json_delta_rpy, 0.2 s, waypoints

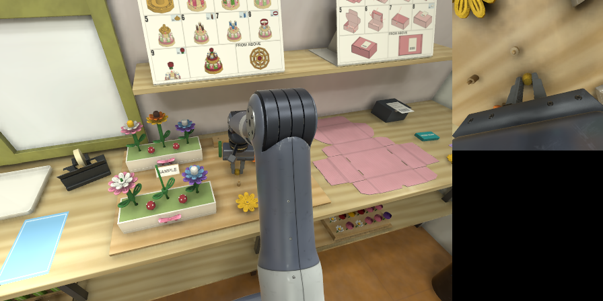R 568 -49 31, 1 0 -100, 25 97 1, 21. Base. Head -14 41. Camera 23 133 634, 73 -18 -66, -24 -97 0

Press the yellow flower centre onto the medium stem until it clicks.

{"arm": {"position": {"x": -4.9, "y": 18.1, "z": 38.2}, "rotation": {"roll": 0.2, "pitch": 0.2, "yaw": 0.0}, "grip": 0.00}, "base": {"forward": 0.2, "left": -0.2, "turn_left": 0.0}, "head": {"pan": 0.2, "tilt": 0.0}}
